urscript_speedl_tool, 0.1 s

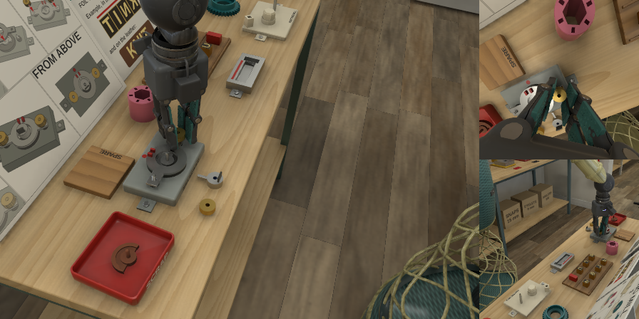R -58 514 543, 0 100 -1, 86 0 50, 21. Camera 567, 6 73 68, 100 -8 0

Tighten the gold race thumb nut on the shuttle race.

speedl(in_tool([0.001, 0.000, 0.000, 0.00, -0.01, 2.09]), a=5)
rq_move(255)
